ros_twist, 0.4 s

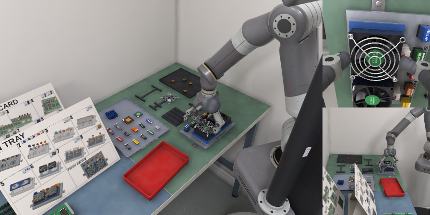R 400 167 79, -2 -2 -100, 88 48 -3, 71, tips 0 -50 176, 30 95 176, 0 44 174, -30 94 176. Base. Camera -386 576 885, 75 -19 -63, -27 -96 -3

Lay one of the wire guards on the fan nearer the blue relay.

twist: {linear: {x: 0.000, y: 0.000, z: -0.006}, angular: {x: 0.00, y: 0.00, z: 0.00}}
gripper: {position: 0.056}
thumb: {thumb_x: 0.000, thumb_y: -0.003, thumb_z: 0.000}
index: {index_x: 0.000, index_y: 0.000, index_z: 0.000}
middle: {middle_x: 0.000, middle_y: 0.003, middle_z: 0.001}
ring: {ring_x: 0.000, ring_y: 0.000, ring_z: 0.000}
cmd_vel: {linear: {x: 0.000, y: 0.000}, angular: {z: 0.000}}
